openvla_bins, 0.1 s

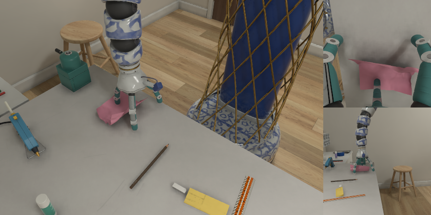R -77 2 852, 7 75 66, -88 36 -31, 142, tips 0 -79 147, 68 39 146, -69 40 146. Camera 618, 1 -72 -69

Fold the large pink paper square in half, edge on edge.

126 129 127 126 134 134 255 128 128 128 128 128 128 128 128 128
